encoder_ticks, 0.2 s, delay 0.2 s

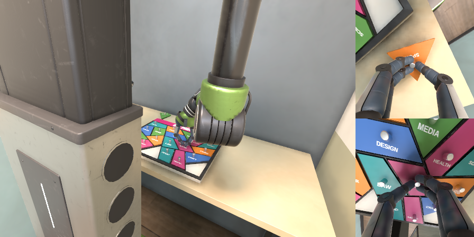R joints -23 -6 95 39 -89 90, 370 -25 844, 1 -2 -100, 39 -92 2, 0, tips 0 -7 146, 12 9 147, -12 9 147. L joints 16 -20 109 -35 -109 -63, 265 334 851, 0 0 -100, -75 66 0, 1, tips 0 9 146, 12 -10 147, -12 -8 147. Torso joints 744. Base. Camera -284 -296 1267, 83 40 -40, 46 -88 8
1784,1982,3132,2489,1031,3069,0,0,-7,146,12,9,147,-12,9,147,2225,1816,3286,1652,806,1337,1,0,9,146,12,-10,147,-12,-8,147,744,0,0,2048

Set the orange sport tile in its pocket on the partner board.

1785,1982,3131,2489,1031,3068,0,0,-5,145,12,6,146,-12,7,146,2226,1811,3311,1648,793,1327,0,0,5,144,12,-7,146,-12,-7,146,744,0,0,2048
